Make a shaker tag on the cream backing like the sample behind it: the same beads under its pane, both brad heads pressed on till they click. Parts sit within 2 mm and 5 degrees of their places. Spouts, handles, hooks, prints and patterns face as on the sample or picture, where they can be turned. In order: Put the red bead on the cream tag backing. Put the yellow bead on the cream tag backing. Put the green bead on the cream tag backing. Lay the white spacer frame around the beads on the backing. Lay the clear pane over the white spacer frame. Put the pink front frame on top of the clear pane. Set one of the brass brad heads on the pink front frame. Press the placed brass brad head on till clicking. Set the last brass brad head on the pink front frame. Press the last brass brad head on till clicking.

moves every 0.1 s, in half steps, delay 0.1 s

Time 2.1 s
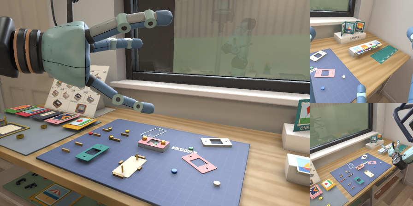C515 R495503335594507532528532410142t500418647i571541647m429541647e443442251

hold
B505501500
B516502500
B532505500
B545507500
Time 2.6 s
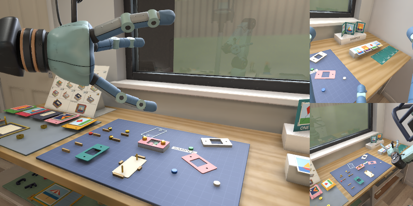C515 R498503340594507532529532410142t500418647i571541647m429541647e447442256

B552508500
B554508500
B549507500
B540506500
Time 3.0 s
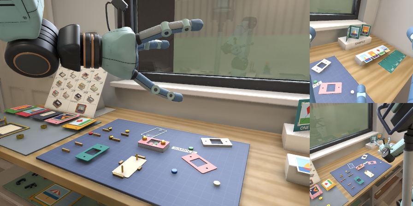C515 R513503360594507532528532410142t500418647i571541647m429541647e461442275

B526504500
hold
hold
hold
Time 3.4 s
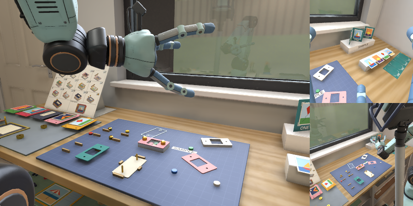C515 R517503365595507532528532410142t500418647i571541647m429541647e465442281

hold
hold
hold
hold
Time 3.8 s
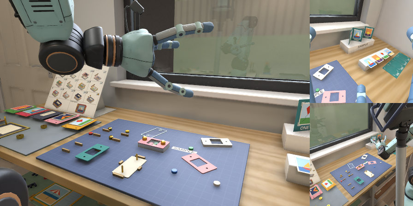C515 R516503365594507532528532410142t500418647i571541647m429541647e465442280

hold
hold
hold
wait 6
R496504509504500502500t500505500i495497500m505497500
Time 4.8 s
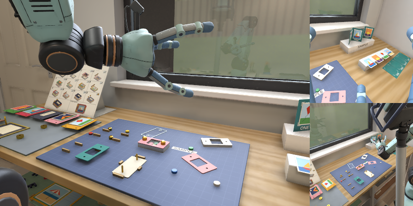C515 R516503365594507532528532410142t500418647i571541647m429541647e465442280

R493508521507500503500t500512500i490494500m510494500
R489516537512502503500t500511500i490494500m510494500
R481522551519502506500t500509499i491495499m509495499
R471530568525502508500t500506500i491495500m509495500
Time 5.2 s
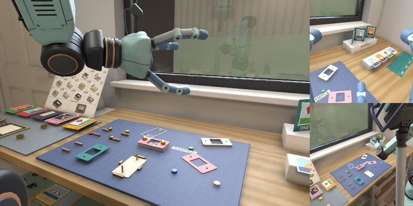C515 R514506370595507532527539412123t500430647i560535647m440535647e465443291

R463536578528502510500t500505500i490495500m510495500
R456540583529502514500t500506500i490494500m510494500
R451540581529502519500t500507500i490494500m510494500
R452536573524502525500t500508500i490494500m510494500
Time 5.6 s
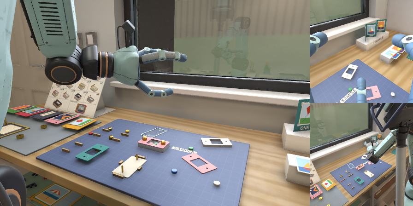C515 R506513388595509531520559422101t500438647i549528647m451528647e462447312

R453532565517504531500t500508500i490494499m510494499
R454530559514504534500t500508500i490494494m510494494
R456528553511504535500t500509500i490494490m510494490
R457528549509506536500t500509500i489494488m511494488
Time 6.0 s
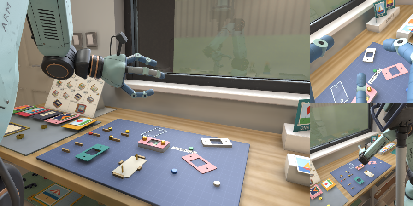C515 R495521402591527530502572430074t500448647i536520643m464520643e459450320

R457526545507506535500t500511494i490494491m510494491
R458526543507506535500t500512490i490495495m510495495
R458524539507508535500t500512488i493496498m507496498
R458526537504510536500t500512492
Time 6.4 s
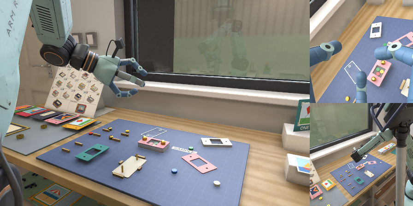C515 R485527412583549528478573435045t500462639i523514633m477514633e456453325

R458526537502510536500t500509495
R459526535502510536500t500507498i499499500m501499500
R460526533502510536500t500505499
R458526532500512537500t500495502i498499499m502499499
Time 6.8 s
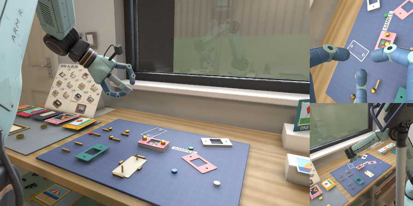C515 R475534419568569523454565439033t500474633i520512632m480512632e455456331

R456528531500512537500t500502500i499500500m501500500
R455530529499512534500
R456530527499514534500t500505499
R456532527496514535500
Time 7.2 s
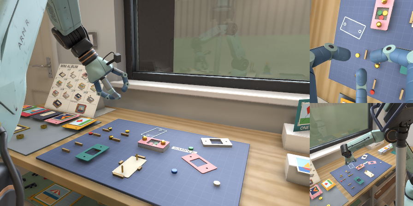C515 R465540426549585516434549444030t500476633i519512632m481512632e454460338

R456534527496514535500
R454536526496514535500
R452538525494516534500
R449544524493516532500
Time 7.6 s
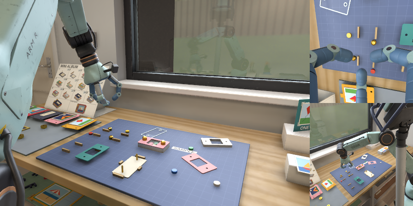C515 R454548432526596509417527451029t500477633i519512632m481512632e453467346

R447550523493516532500
R442560523494518530500
R443570522494518526500
R454570515496514514500
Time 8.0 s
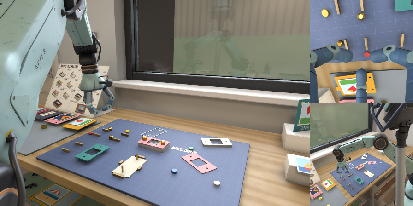C515 R441560437505600501408505461029t500477633i519512632m481512632e452478355

R467564510500510506500
R481548503
R493534501502502501500
R500518500
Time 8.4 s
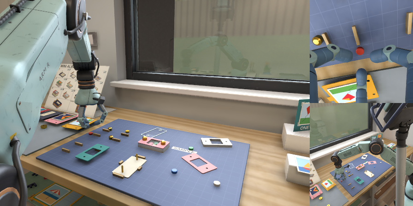C515 R434573439500600500406500467029t500477633i519512632m481512632e450483359

hold
hold
hold
R499504502
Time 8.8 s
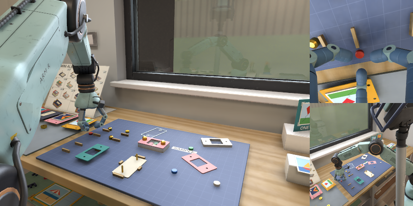C515 R434574439500600500405500468029t500477633i519512632m481512632e450483359

R498508506500498500500
R500516506502496501500
R500522506
R499524502
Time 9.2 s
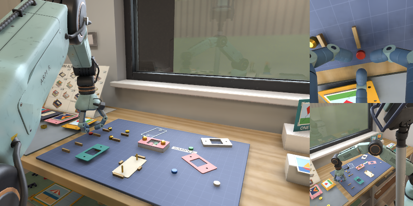C515 R434577440500600501406500466029t500477633i519512632m481512632e450485360

R500524500
R500518500
R500512500
hold
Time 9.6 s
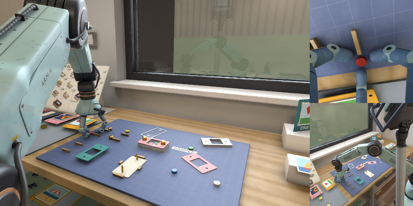C515 R434581440500600501406500466029t500477632i519512632m481512632e450486361

Rm499500500
Ri501500500
Rm499500501
Rt500504501i497497501m503498501
hold
Rt500505500i496498500m504497500
Rt500504500i495498500m504497500
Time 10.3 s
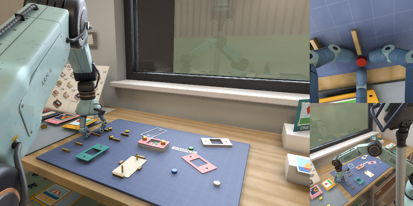C515 R434581440500600501406500466024t500480633i517510633m482510633e450486361

Rt500504500i495498500m504497500
Rt500504500i496497500m504498500
Rt500504500i496497500m504498500
Rt500504500i496497500m505498500
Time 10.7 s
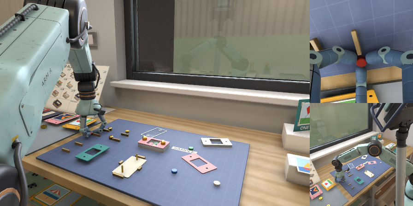C515 R434581440500600501406500466014t500485633i513508633m486508633e450486361

Rt500500499i498499499m502499499
Rt500501498i497499497m503499497
R500502500
R500492500i497499498m502499498
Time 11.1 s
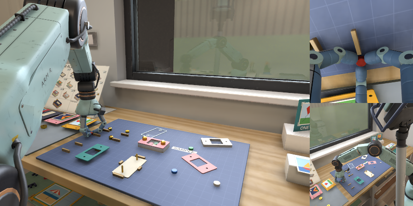C515 R434581440500600501406500466013t500485632i512507632m487507632e450486361

R502476496i498499499m502499499
R508458490
R516446483
R530440465
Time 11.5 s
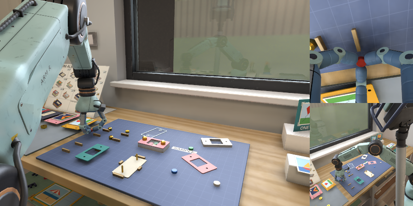C515 R435575438500600501406500466013t500485632i512507632m487507632e451481358

R544442447
R557450433
R562464424
R567476420497500501500
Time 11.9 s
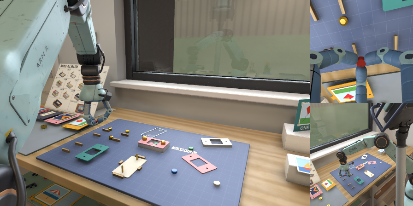C515 R446563426500600502406500466013t500485632i512507632m487507632e458466345

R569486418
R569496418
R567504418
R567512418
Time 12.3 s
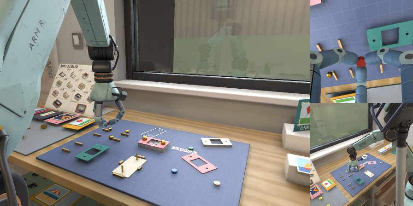C515 R461561408499600501406499466013t500485632i512507632m487507632e465457330

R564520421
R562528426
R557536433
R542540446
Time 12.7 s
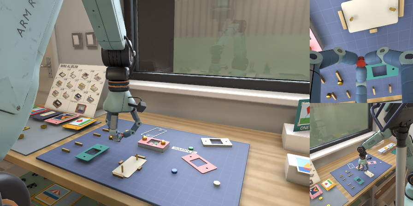C515 R475567391499600501406499466013t500485632i512507632m487507632e470452322

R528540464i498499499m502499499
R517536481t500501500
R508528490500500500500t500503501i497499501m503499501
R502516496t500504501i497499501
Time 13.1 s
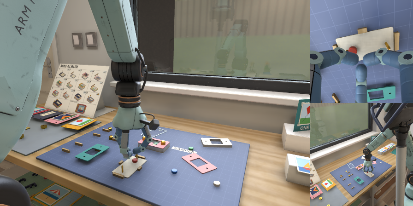C515 R481575384499600501406500466008t500487631i510506631m489506631e472453322

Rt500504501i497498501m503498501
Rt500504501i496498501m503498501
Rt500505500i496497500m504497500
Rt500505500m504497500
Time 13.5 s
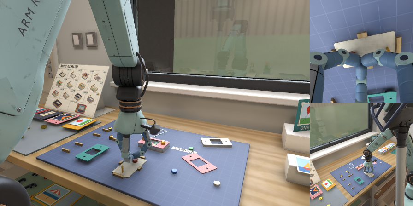C515 R481576384499600501406500466001t500492633i507504633m492504633e472454323

Rt500503498i496497497m504498497
Rt500503497
R500494500t500500497i499499497m501499497
R502486501500504500500t500493500i506503499m495503499
R502482505500508500500t500487501i511506499m490506499
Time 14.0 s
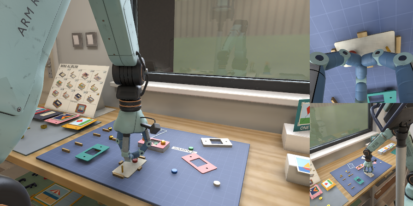C515 R481575384499600501406500467002t500491633i507504632m492504632e471453322

R503486508500514500500t500488500i511506500m490506500
R505494509501518498500
R506500511501522498500
R506506511500520500500
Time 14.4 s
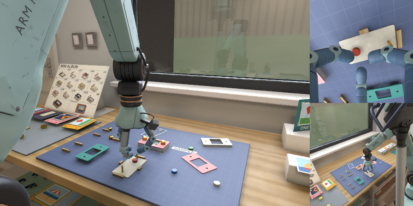C515 R482573386500600501402500479025t500479633i518510632m483510632e471453322

R505510509500518500500
R504510506500512500500
R503510503500508500500
hold
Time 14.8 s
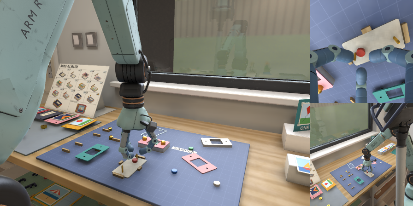C515 R483575388500600501401500489026t500479633i518510633m482510632e472455324

hold
hold
R501506498
R501512498
R500520500
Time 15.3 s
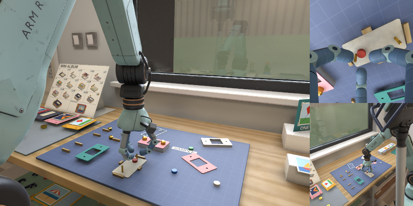C515 R483576387500600501401500490026t500479633i518510633m482510632e472455325

R500526500499500497500
R500522500
R500516500
hold
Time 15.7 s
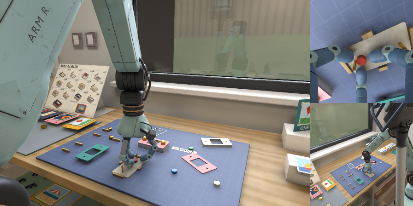C515 R483581388501600500401501490026t500479633i518510633m482510632e473457328

hold
hold
Rt500505501i496498501m504498501
Rt500505500
Rt500505500i496498500
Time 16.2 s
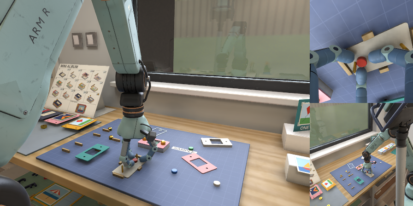C515 R483581387501600501401501490020t500482633i516509633m484509632e473457328

Rt500504500i496497500m504498500
Rt500504500i496498500m504498500
Rt500504500i496498500m504498500
Rt500500499i498499499m501499499
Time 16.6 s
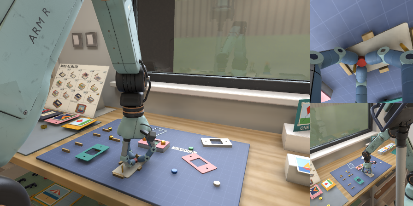C515 R483581387501600501401501490013t500486633i513507633m487507633e473457328

Ri498499498m502499498
hold
R498496499500498500500t500501499
R499486497500496500500
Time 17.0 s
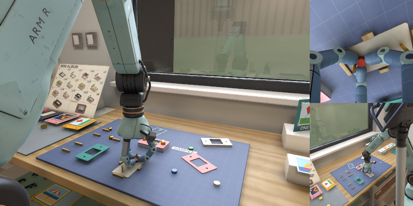C515 R483581387501600501401501489013t500485632i513507632m488507632e473457328

R498478495500492500500
R496474494500486500500
R494478493500480500500
R495486491499478502500
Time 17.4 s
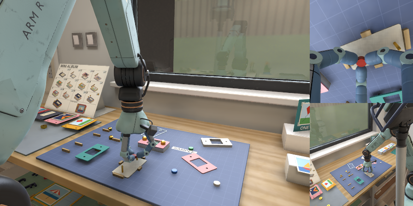C515 R482576386501600501402501479013t500485632i513507632m488507632e472454324

R495494491499480502500
R497502492500482500500
R498508495500488500500
R497510497500494500500
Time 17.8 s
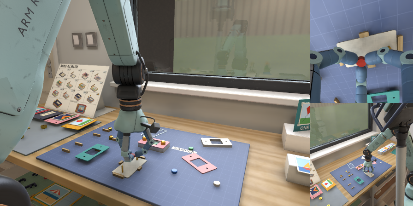C515 R482576384501600501406501467013t500485632i513507632m488507632e472454323

hold
R500502500
hold
hold
R500504500
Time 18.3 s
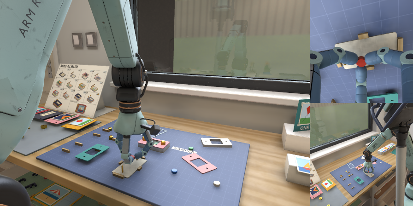C515 R482577384501600501406501466013t500485632i513507632m488507632e472454323

R500508500i499499499
R500514500m501499499
R500518500
R500516500i498499499
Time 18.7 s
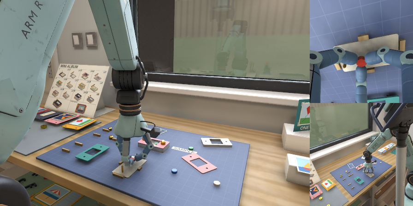C515 R482580384501600501406501466013t500485632i513507632m487507632e472455325

R500510500
hold
hold
hold
Rt500501500i499499500m501500500
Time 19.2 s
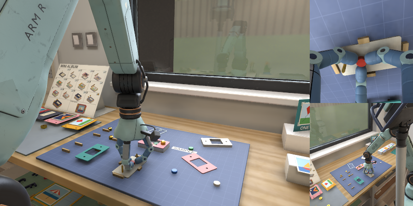C515 R482581384501600501406501466013t500485632i513507632m487507632e472455326

Rt500501500i499500500m501500500
Rt500498500i502501500m498501500
Rt500495500i504502500m496502500
Rm496502500
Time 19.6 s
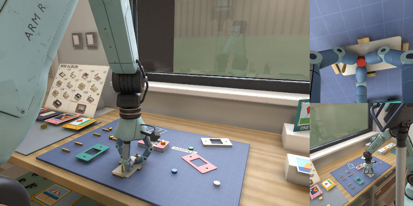C515 R482581384501600501406501466017t500483632i515508632m486508632e472455326

Ri503502500
Rt500498500m498501500
hold
R500496500i501501500m499501500
R500486500
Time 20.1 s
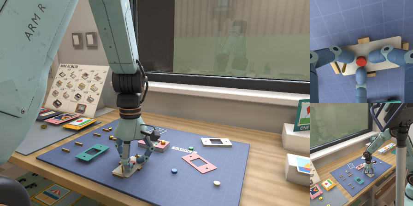C515 R482581384501600501406501466024t500479632i517510632m483510632e472455326

R500472506500502500500
R498458521500508500500
R494458539500518500500
R489464558500526500500
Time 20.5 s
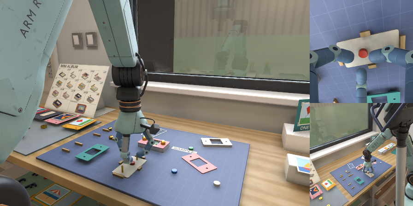C515 R481574387501600501405501470025t500479632i518510632m482510632e471454324

R487476573500532500500
R487486577500536500500
R487492577500536500500
R484498578502536501500
